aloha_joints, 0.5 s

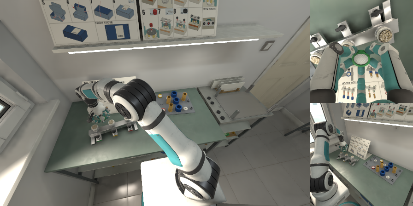R joints -46 42 77 0 61 20, 507 457 161, -1 -1 -100, 90 44 -1, 37, tips 0 -28 146, 26 -8 146, 15 21 147, -16 21 146, -26 -9 146. Torso joints 713. Base. Camera 19 176 817, 65 -12 -75, -18 -98 0
[-0.796, 0.736, 1.341, 0.000, 1.071, 0.341, 0.24, 0.000, -0.028, 0.146, 0.026, -0.008, 0.146, 0.015, 0.021, 0.147, -0.016, 0.021, 0.146, -0.026, -0.009, 0.146, 0.713, 0.000, 0.000, 0.000]

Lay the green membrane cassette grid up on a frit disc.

[-0.896, 0.822, 1.169, 0.003, 1.151, 0.315, 0.14, 0.000, -0.023, 0.145, 0.020, -0.007, 0.144, 0.012, 0.015, 0.144, -0.013, 0.018, 0.145, -0.020, -0.007, 0.144, 0.713, 0.000, 0.000, 0.000]
